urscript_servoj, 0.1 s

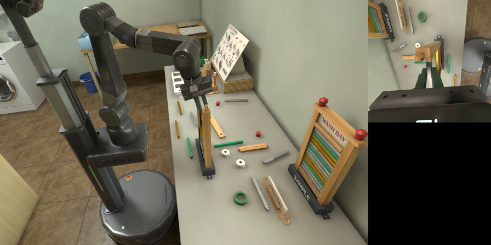R joints 24 16 81 6 70 -115, 471 -231 327, 23 0 -97, -97 1 -23, 14. Torso joints 444. Base. Camera 361 -923 814, 3 79 -62, 99 -11 -9
servoj([0.4203, 0.2860, 1.4219, 0.1023, 1.2234, -2.0088])
rq_move(222)
set_torso([0.444])
set_base([0.000, 0.000, 0.0000])

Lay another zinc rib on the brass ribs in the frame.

servoj([0.4198, 0.3252, 1.5174, 0.1080, 1.0875, -2.0235])
rq_move(254)
set_base([0.000, 0.000, 0.0001])
